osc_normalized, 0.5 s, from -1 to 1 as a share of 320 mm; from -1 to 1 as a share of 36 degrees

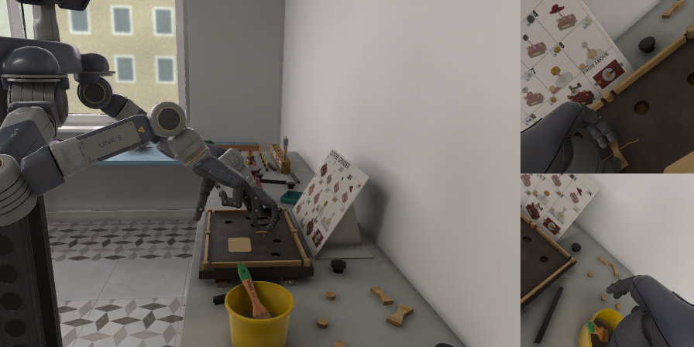R 487 -339 248, 1 0 -100, 99 11 1, 96, tips 15 -12 123, 24 105 124, 6 106 125, -10 40 66, -22 39 60. L 615 28 59, -3 0 -100, -100 1 3, 19, tips 15 -29 124, 23 -63 125, 6 -63 125, -9 -40 66, -22 -39 60. Base. Camera 477 -1135 555, 10 96 -26, 99 -10 2

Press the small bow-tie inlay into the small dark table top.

[-0.003, 0.000, 0.001, 0.001, -0.003, 0.000, -1.00, 0.000, 0.000, 0.000, 0.000, 0.000, 0.000, 0.000, 0.000, 0.000, 0.000, 0.000, 0.000, 0.000, 0.000, 0.000, -0.009, 0.003, -0.034, 0.000, 0.000, 0.000, 0.53, 0.000, 0.000, 0.000, 0.001, -0.007, 0.000, 0.003, -0.005, 0.000, 0.000, 0.000, 0.000, 0.000, 0.000, 0.000, 0.000, 0.000, 0.000]
